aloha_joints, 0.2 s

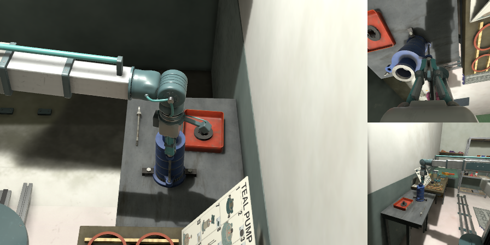R joints 5 88 125 125 0 -88 -171, 757 -65 158, 0 0 -100, -25 -97 0, 5. Torso joints 706. Base. Camera 745 -977 1252, 3 68 -73, 100 0 4
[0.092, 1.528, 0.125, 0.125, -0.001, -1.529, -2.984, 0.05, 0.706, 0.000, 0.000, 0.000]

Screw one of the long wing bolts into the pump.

[0.092, 1.528, 0.125, 0.125, -0.001, -1.529, -2.801, 0.00, 0.706, 0.000, 0.000, 0.000]
